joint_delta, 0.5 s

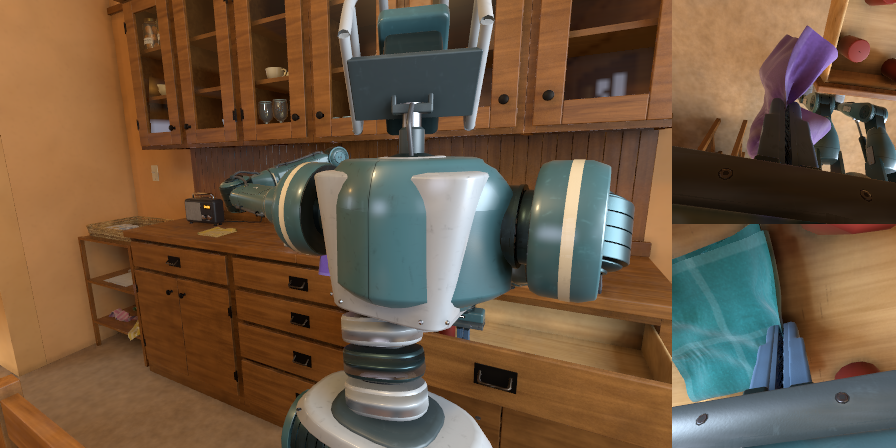R joints 65 -8 -101 44 -104 69 -130, 494 41 27, 0 -3 -100, -11 99 -3, 3. L joints 90 79 -73 109 96 -106 -149, 386 397 371, 0 -1 -100, 0 -100 1, 2. Torso joints 438. Base. Camera -502 -238 599, 79 58 -20, 58 -81 -3

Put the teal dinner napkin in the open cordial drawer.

R500500500500500500500515 L500500500500500500500498 B500500500
